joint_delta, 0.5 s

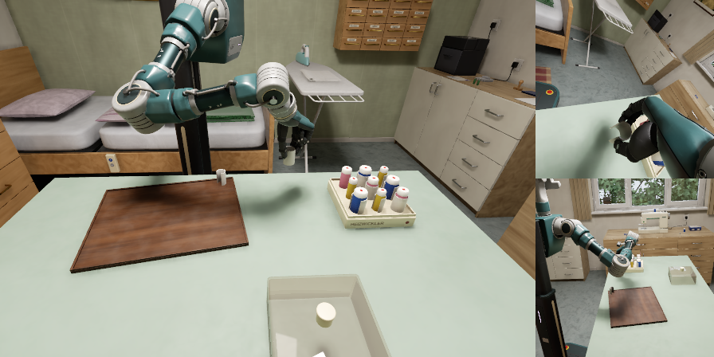R joints -14 56 20 113 88 -83 -52, 378 -328 150, -1 -1 -100, 47 89 -1, 28, tips 15 25 124, 24 69 126, 6 68 125, -10 42 56, -22 42 51. Torso joints 763. Base. Camera 473 -997 487, -19 82 -54, 97 24 3

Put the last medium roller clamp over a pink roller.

R878442201282461447430485t501510497i500495498m500496499r500500500l501499501 B500500500
